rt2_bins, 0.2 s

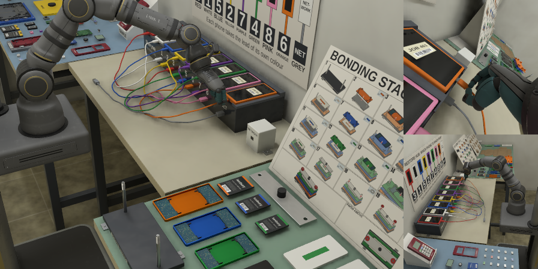R 526 -279 85, 20 0 -98, 0 -100 0, 0, tips 15 32 90, 16 45 91, 5 37 58. Base. Camera -144 -1395 802, 41 74 -54, 88 -47 2

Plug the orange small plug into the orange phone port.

0 129 128 128 128 128 128 255 128 128 128 128 128 128 128 128 128 128 128 128
